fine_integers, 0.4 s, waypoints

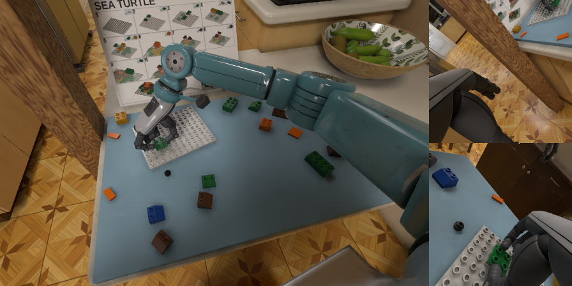R 556 -34 39, -5 -3 -100, -12 99 -2, 16, tips 17 25 107, 17 67 108, 6 44 63. L 429 383 138, 0 0 -100, -91 42 0, 96, tips 15 12 123, 21 -106 124, 4 -106 125. Base. Head -24 52. Camera 199 -30 470, 56 -25 -79, -41 -91 0
55636,-3379,3871,1783,-30877,404,1580,1732,2483,10693,1725,6686,10770,632,4440,6276,42862,38300,13793,-16918,26426,-39,9600,1516,1197,12310,2119,-10565,12424,409,-10619,12530,0,0,0,-4188,9091

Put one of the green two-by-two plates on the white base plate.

55616,-3378,3673,1645,-30806,337,70,1719,3053,10435,1825,5986,10570,632,4540,6276,42860,38298,13795,-16918,26426,-39,9600,1516,1196,12310,2119,-10565,12424,409,-10619,12530,-17,-2,0,-4188,9086
